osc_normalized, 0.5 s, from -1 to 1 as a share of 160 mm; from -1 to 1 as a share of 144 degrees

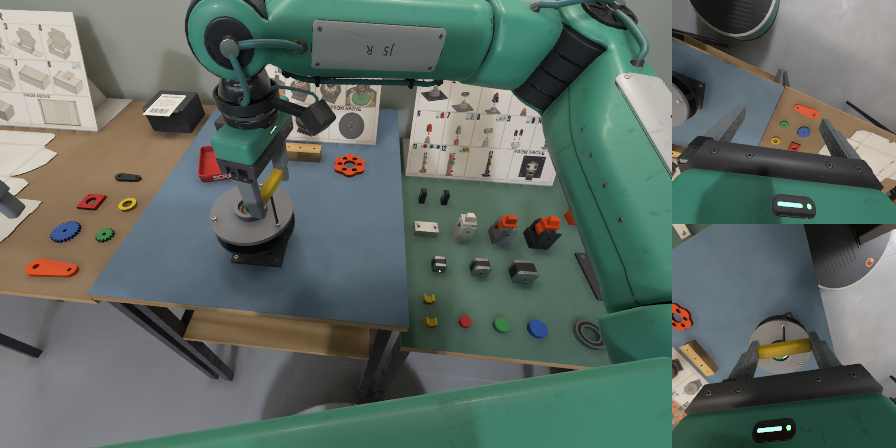R 457 44 189, 1 0 -100, -90 43 -1, 71. L 421 400 235, 0 0 -100, 0 100 0, 110. Base. Camera 131 -8 492, 63 -9 -77, -14 -99 0

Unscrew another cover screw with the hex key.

[0.000, 0.000, 0.005, 0.004, -0.001, -0.429, -0.11, 0.000, 0.000, 0.000, 0.000, 0.000, 0.000, -1.00, 0.000, 0.000, 0.000]
